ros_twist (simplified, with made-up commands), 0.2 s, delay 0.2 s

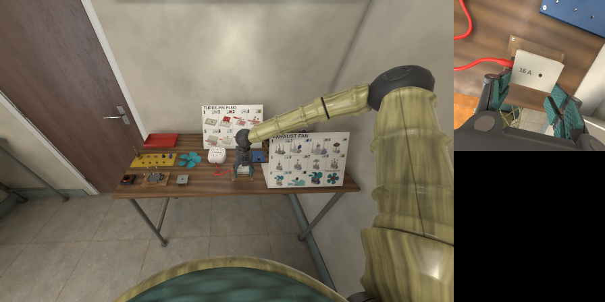R 683 -148 64, -3 -4 -100, -4 -100 4, 71. Camera 134 -8 709, 75 -7 -66, -9 -100 0

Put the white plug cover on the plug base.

twist: {linear: {x: -0.002, y: 0.004, z: -0.002}, angular: {x: 0.00, y: 0.00, z: 0.00}}
gripper: {position: 0.060}
